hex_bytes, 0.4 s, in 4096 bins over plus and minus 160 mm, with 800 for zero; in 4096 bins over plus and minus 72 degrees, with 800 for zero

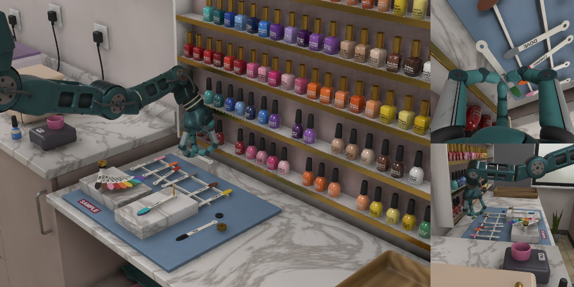R -61 843 1711, -5 100 -1, -97 -5 26, 12, tips 0 -13 136, 15 9 138, -11 6 136. Base. Camera 1709, 0 43 91, 100 1 0

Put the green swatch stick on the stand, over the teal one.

809817667800800800F1E800800800800800800800800800800800800
